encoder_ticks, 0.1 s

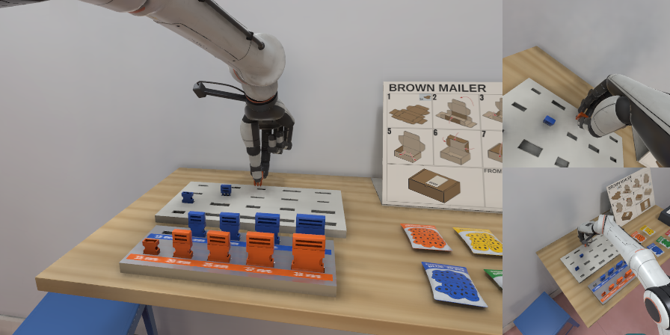R joints 26 37 72 10 41 -42, 787 -281 66, 4 -1 -100, 99 -12 4, 6, tips 21 52 176, 34 79 178, 9 78 178, -14 57 85, -30 57 76. Torso joints 345. Base. Camera 3 -318 318, 95 7 -30, 7 -100 -1
2344,2467,2862,2159,2517,1565,6,21,52,176,34,79,178,9,78,178,-14,57,85,-30,57,76,345,0,0,2048

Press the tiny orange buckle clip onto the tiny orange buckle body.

2341,2372,2985,2179,2488,1560,0,22,64,173,33,74,176,8,72,175,-14,58,81,-30,58,74,345,0,0,2048
